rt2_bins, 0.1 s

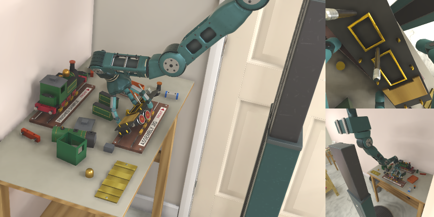R 411 -74 58, -61 -1 -79, -27 94 20, 131, tips 0 -75 153, 62 36 152, -64 37 153. Base. Camera 40 1400 1013, 15 -84 -52, -96 -25 12

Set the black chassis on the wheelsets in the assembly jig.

0 128 128 128 128 128 128 41 128 132 128 122 124 129 132 125 128 128 128 128
